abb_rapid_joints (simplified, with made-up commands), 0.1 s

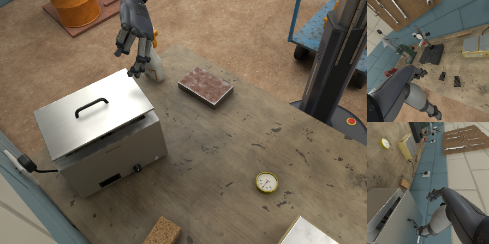R joints 18 127 -74 86 48 36 17, 324 -762 323, 39 -56 -73, 87 48 10, 78, tips 15 0 125, 24 93 126, 6 93 126, -10 40 66, -21 39 59. L joints 87 13 -74 99 52 -100 77, 542 -31 338, 0 0 -100, -100 0 0, 96, tips 15 12 123, 21 -106 124, 4 -106 125, -13 -107 122, -28 -104 102. Torso joints 861. Camera 872 -608 827, -58 -5 -81, 4 99 -9
T_ROB_R: MoveAbsJ [17.6,127.4,-74.4,85.8,47.9,35.5,16.6], v10, fine, tool0;
T_ROB_R: g_MoveTo 78.1;
T_ROB_R: Set_thumb [14.5,-0.2,124.6];
T_ROB_R: Set_index [23.8,93.0,125.6];
T_ROB_R: Set_middle [6.3,92.7,125.7];
T_ROB_R: Set_ring [-9.9,39.9,65.9];
T_ROB_R: Set_little [-21.4,38.7,59.4];
T_ROB_L: MoveAbsJ [86.8,12.9,-73.7,99.3,51.8,-100.2,77.1], v10, fine, tool0;
T_ROB_L: g_MoveTo 96.0;
T_ROB_L: Set_thumb [15.0,12.0,123.1];
T_ROB_L: Set_index [21.1,-105.6,124.2];
T_ROB_L: Set_middle [4.0,-106.2,125.3];
T_ROB_L: Set_ring [-12.6,-106.9,121.5];
T_ROB_L: Set_little [-28.2,-104.3,102.2];
Set_torso [861.1];

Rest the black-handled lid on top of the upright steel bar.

Stop;
